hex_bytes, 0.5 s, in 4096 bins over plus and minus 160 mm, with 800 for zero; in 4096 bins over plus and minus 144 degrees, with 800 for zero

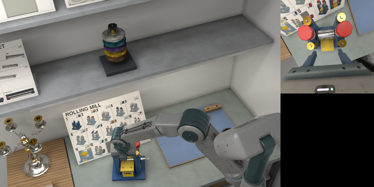R -150 1236 887, 0 98 22, 100 0 0, 73. Base. Camera 1417, -4 68 73, 100 6 0

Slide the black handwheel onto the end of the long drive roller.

841BDA7478017F97F8560800800800
